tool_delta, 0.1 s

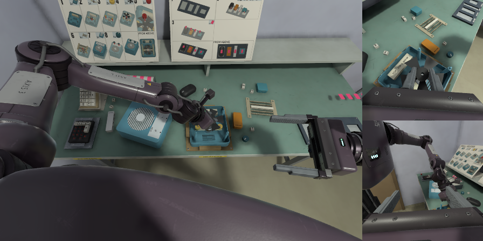R 223 340 141, -96 21 19, 19 -5 98, 110. L 129 573 350, 58 74 34, 51 -1 -86, 30. Base. Camera 702, 0 86 50, 100 0 0

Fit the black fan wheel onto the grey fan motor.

R500501500500500500500 L499499502500500500471 B500500500
